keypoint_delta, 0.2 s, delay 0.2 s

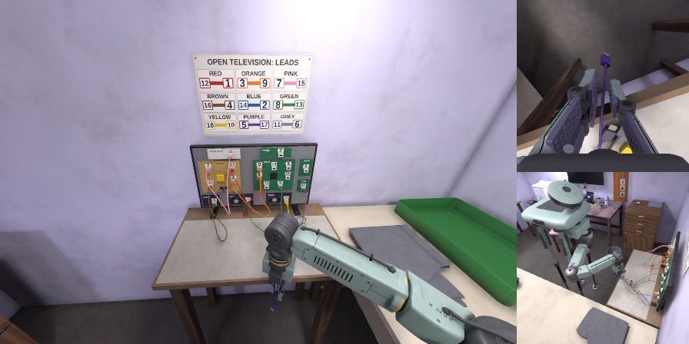R 59 569 314, 0 100 0, -93 0 37, 14. Base. Head -3 27. Camera 562, 0 45 89, 100 0 0

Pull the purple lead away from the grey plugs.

R500512500500499499500499500 B500500500
